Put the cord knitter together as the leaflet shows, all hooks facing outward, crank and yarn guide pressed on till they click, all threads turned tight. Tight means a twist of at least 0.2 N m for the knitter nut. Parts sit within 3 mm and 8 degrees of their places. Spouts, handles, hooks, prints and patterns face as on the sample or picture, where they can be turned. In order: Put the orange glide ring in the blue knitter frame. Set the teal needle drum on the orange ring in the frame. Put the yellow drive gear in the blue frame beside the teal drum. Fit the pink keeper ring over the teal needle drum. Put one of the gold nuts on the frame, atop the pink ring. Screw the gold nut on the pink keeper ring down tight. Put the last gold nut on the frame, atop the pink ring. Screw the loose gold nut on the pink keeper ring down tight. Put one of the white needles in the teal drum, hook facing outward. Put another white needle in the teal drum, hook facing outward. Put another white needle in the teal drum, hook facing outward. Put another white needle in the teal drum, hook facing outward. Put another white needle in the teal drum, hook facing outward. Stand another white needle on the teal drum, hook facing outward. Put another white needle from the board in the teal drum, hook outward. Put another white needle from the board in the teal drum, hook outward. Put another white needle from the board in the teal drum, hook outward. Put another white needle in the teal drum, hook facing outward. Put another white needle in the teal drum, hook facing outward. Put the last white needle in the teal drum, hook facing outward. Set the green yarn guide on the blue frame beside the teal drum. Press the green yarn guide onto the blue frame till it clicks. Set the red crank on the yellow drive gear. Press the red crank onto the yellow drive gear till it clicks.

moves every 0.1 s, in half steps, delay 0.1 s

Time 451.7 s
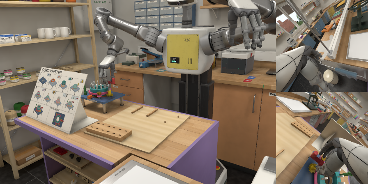C517 R455581587500600500444500417039t514523634i526578636m507579635r489543571e441490680 L582519442500600500485500599104t509510633i525388635m506387635r489387631e650505508

R495456506
R483430509
R462414517
R442410525
R418426533
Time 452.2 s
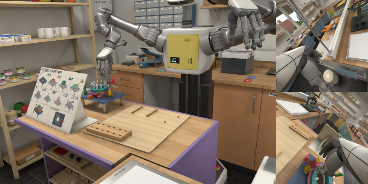C517 R451567589500600500444499417039t514523634i526578636m507579635r489543571e443490691 L582519442500600500485500599104t509510633i525388635m507387635r489387631e650505508

R401448539
R404474539
R418490533
R443498523
R467498515
